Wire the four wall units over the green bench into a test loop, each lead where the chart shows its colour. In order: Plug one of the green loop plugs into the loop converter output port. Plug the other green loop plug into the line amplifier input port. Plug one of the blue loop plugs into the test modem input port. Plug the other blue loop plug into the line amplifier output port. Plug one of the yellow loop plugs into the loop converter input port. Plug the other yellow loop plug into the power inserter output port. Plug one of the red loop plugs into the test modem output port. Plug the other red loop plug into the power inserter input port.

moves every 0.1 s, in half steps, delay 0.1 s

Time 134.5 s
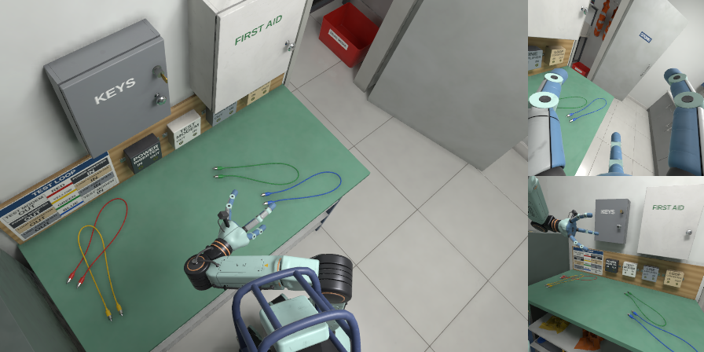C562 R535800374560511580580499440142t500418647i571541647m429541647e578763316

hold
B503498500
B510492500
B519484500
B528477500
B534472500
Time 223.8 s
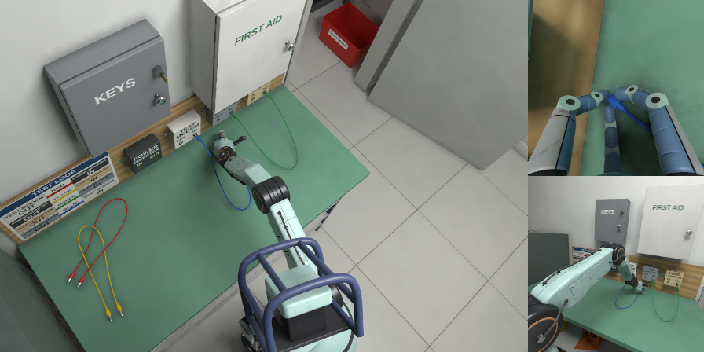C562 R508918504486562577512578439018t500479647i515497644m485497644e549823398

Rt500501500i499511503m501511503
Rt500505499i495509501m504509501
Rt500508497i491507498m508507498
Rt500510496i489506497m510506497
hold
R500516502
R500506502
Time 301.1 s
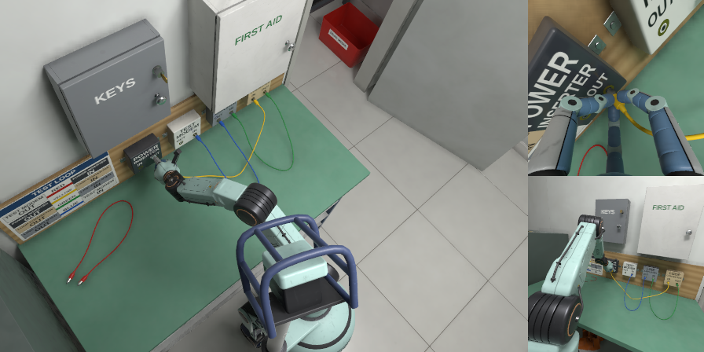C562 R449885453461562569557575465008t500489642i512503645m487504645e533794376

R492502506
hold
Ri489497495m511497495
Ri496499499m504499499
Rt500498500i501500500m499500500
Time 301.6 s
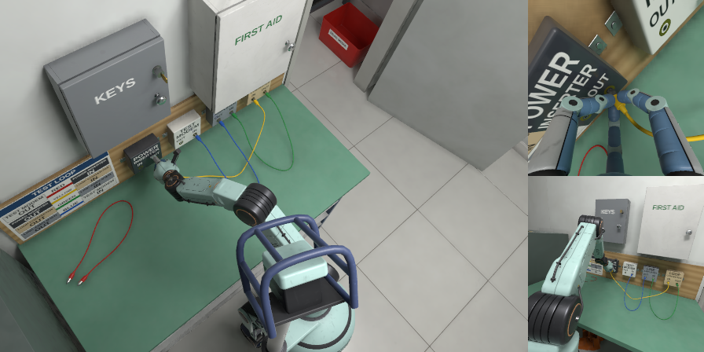C562 R449885453462562569557574465008t500490642i513503645m487504645e533794376

Rt500496500i503502500m497501500
Rt500494501i504502500m496503500
Rt500498500
Ri502502500
Rt500497502i503504501m496503501
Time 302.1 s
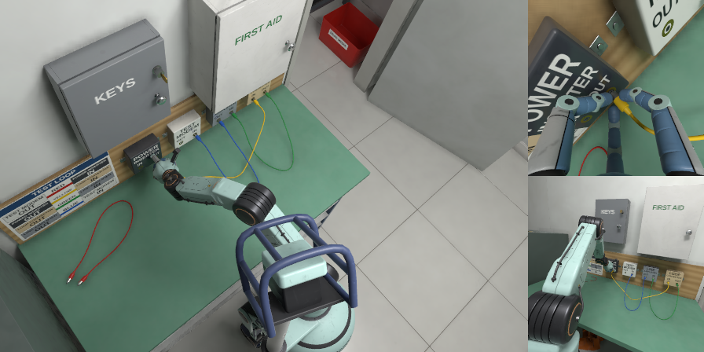C562 R448885454461561569557575465017t500486642i517505645m483507646e533795376

R502500500502500502500t500494503i503505501m497504501
R506504500510498506500t500493504m497504501
R508506498516496511500t500494503i502503501
R508508496519494515500m499502500
R506508494519494517500
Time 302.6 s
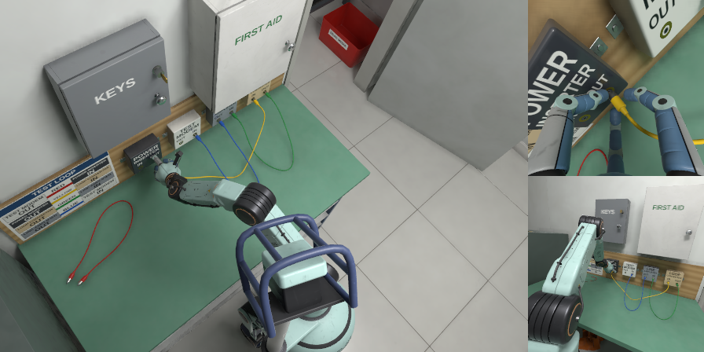C562 R449886453455551573552582475029t500478647i520511647m480511647e533795377

R506508494521494517500t500499500
R506506494519494515500
R504504496510496510500i500501500
hold
R500502500502500502500
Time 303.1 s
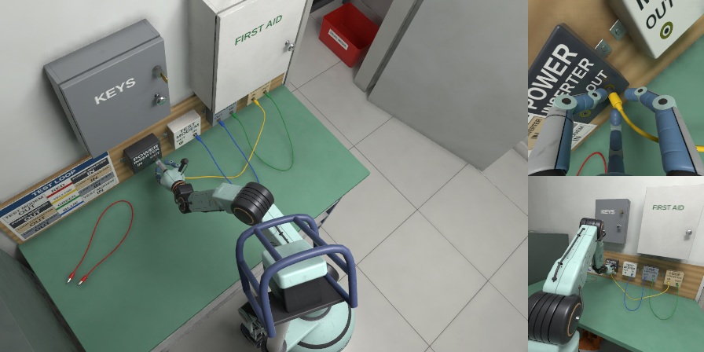C562 R450887452447537577543589487030t500477647i520511647m480512646e532797378

hold
hold
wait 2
R502500500t500505500i495497500m504498500
hold
Rt500505500
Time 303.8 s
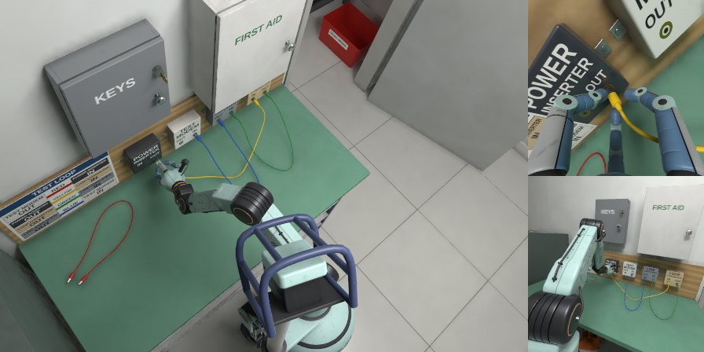C562 R450887452447536577543590488024t500480647i517510647m482510646e531797378

Rt500505500i495497500m504498500
Rt500505500i495497500m504498500
Rt500505500i495497500m504498500
Rt500500499i495497500m504498500
Rt500502499i498498498m501499499
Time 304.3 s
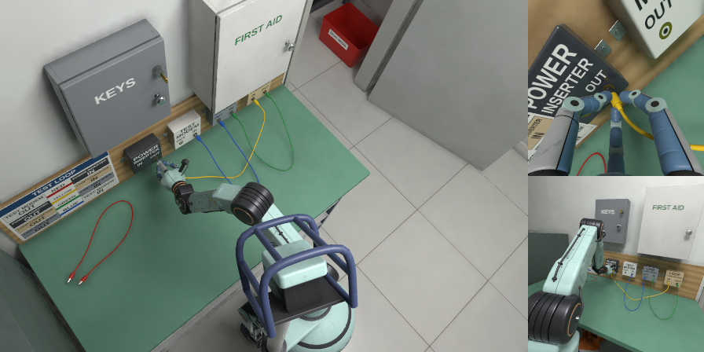C562 R450887452447536577543590488014t500485647i512507648m486508647e531797378

Rt500508496i490494494m509495495
Rt500515493i483490488m516491489
Rt500518491i478488485m521488486
hold
hold
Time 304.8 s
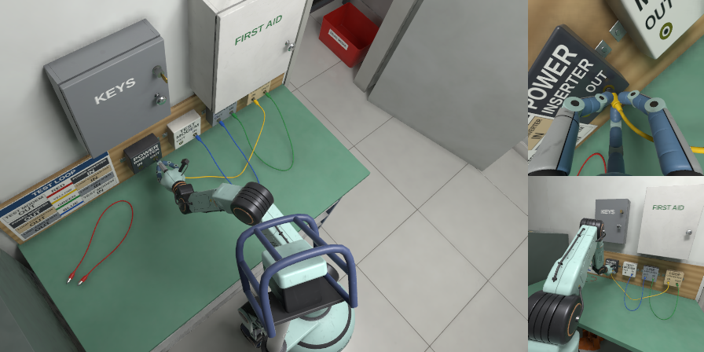C562 R450887452447536577542590488010t500487646i510506646m487507646e531797378

R498498500t500522486i472484478m528484479
R496494502t500523485i471483476m529483477
R494496504t500523485i470483475
R492498508m530483477
R490500510
R489500514
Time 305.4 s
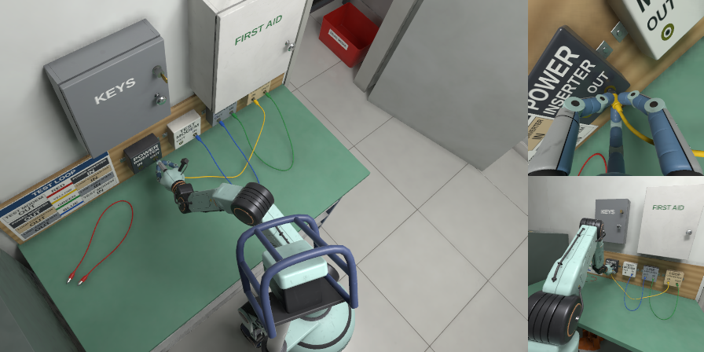C562 R450886453447536577543590487009t500489645i510506646m488508645e531797378

R487500517
R487498517t500521488m529481477
R491502514
R490504512t500522486m529482477
R488504510
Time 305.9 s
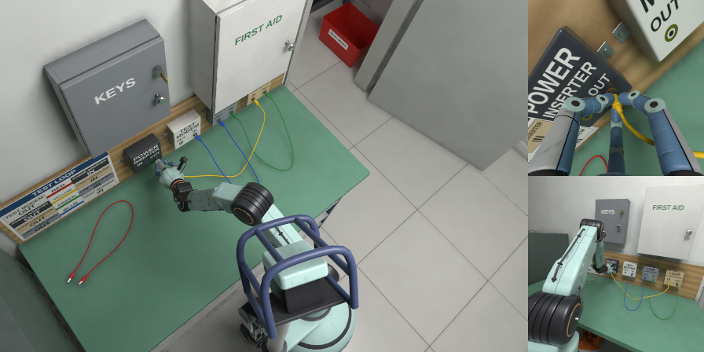C562 R449886454447536577543589487009t500489645i510506645m488508645e531798378

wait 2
R490502510
R494502506
R498500502
R500500500
R502500498
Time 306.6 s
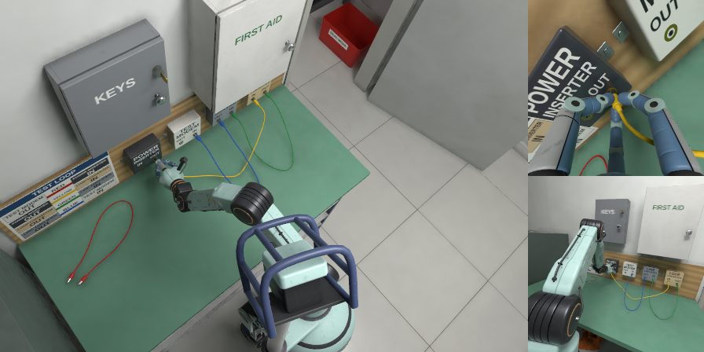C562 R449886453447536577543590487009t500489645i510506645m488508645e531797378

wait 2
R500500500t500518490i477487483m523487484
R498500502t500506497i491495496m509495496
Rt500499500i501500500m499500500
R500498500t500497500i503501500m497501500
R502492496t500495500i504502500m496502500
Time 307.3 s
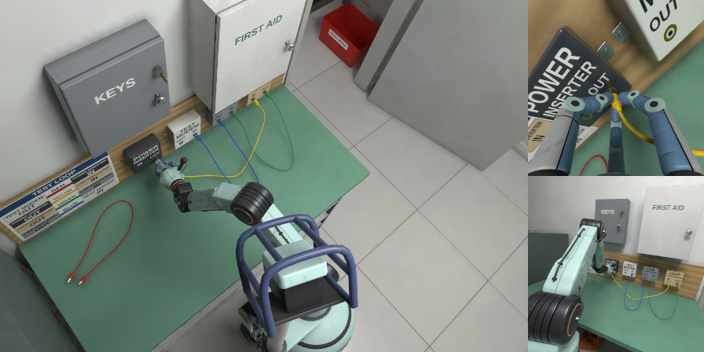C562 R449886453447536577543590488012t500487646i511507646m486508646e531797378

R504484490500498500500t500490500i510506500m492505500
R511474482t500491501m491505500
R519470473500498500500m495503501
R527464467500498500500m499500501
R533464463498498498500t500499500i501500500
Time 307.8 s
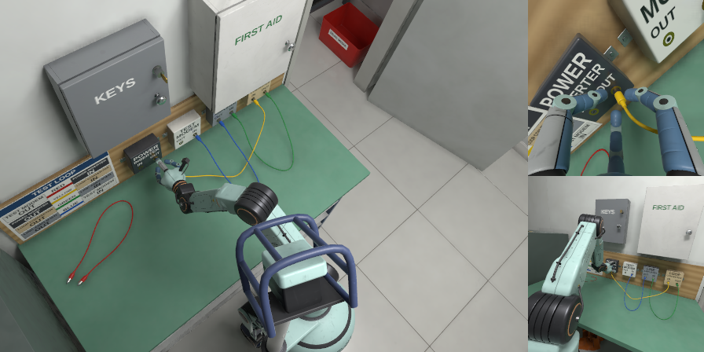C562 R452880448446536576543590488033t500477646i521512646m477513646e536790374

R535468465498498498500
R531474469498498498500t500499500
R523482477
R515490485500498498500
R510494492
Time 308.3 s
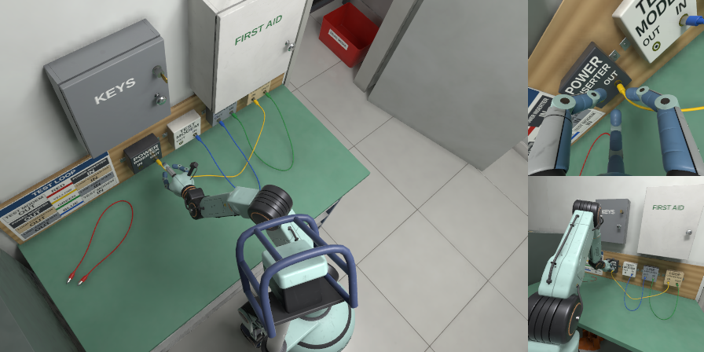C562 R460873440445537575544589488033t500476646i522512646m479512647e544782369

R506496496
hold
hold
hold
B500501500
B500504500
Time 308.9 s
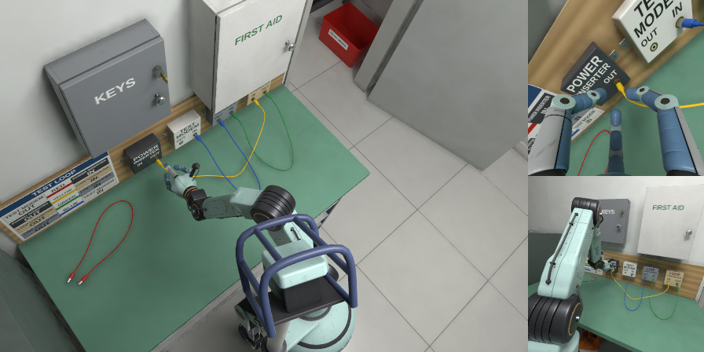C562 R461872439445538574545589488033t500476646i522512646m479512647e544781368

B500509500
R498500498 B500513500
B500518500
B501522500
B501526500
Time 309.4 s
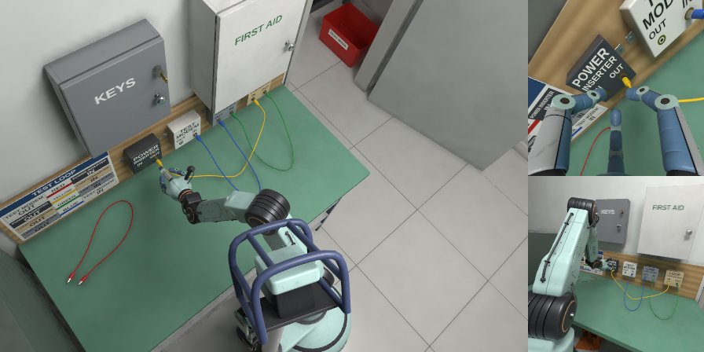C562 R455872435445538574545589488033t500476646i522512646m479512647e538781364

B501528500
B500531501
B500533501
B501535500
B501536500
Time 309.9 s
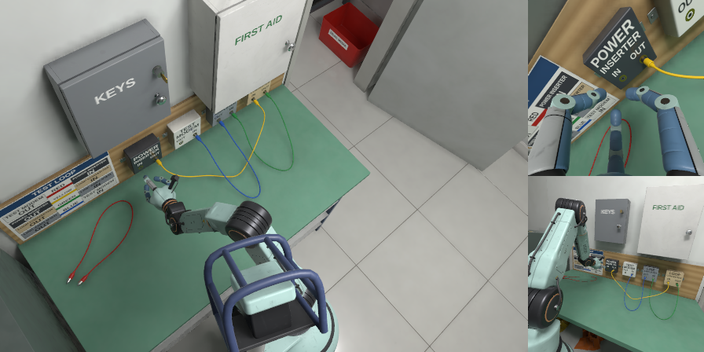C562 R441872424444538574545589488033t500476646i522512646m479512647e524781353

B501538500
B501538500
B501537500
B500536501
B500535501
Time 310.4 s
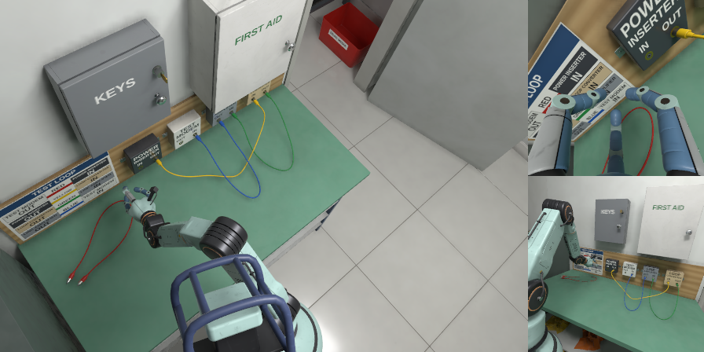C562 R425872412444538574545589488033t500476646i522512646m479512647e508781341

B501533500
B501531500
B500527500
B500524500
B501520500
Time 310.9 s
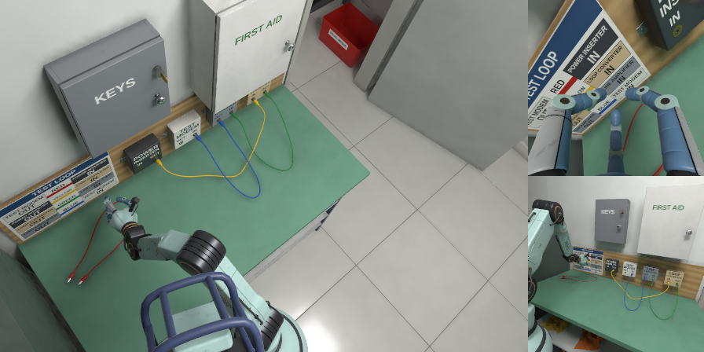C562 R412872402444538574545589488033t500476646i522512646m479512647e495781331

B501515500
B500511500
B500507500
hold
hold
